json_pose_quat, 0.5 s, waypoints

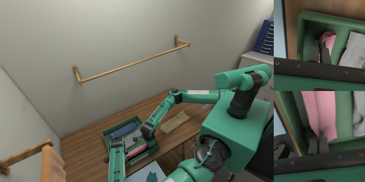R 432 239 827, 8 -2 -100, 95 -31 9, 3. L 495 432 827, 9 -2 -100, 95 -31 9, 4. Base. Camera 29 605 1730, 61 -52 -60, -71 -69 -13
{"right": {"position": [0.432, 0.239, 0.827], "rotation": [0.033, 0.807, 0.588, 0.027], "gripper": 0.003}, "left": {"position": [0.495, 0.432, 0.827], "rotation": [0.035, 0.809, 0.586, 0.029], "gripper": 0.004}, "base": [0.000, 0.000, 0.000]}

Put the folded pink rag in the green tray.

{"right": {"position": [0.424, 0.241, 0.823], "rotation": [0.017, 0.808, 0.589, 0.014], "gripper": 0.000}, "left": {"position": [0.488, 0.434, 0.824], "rotation": [0.015, 0.810, 0.586, 0.015], "gripper": 0.000}}
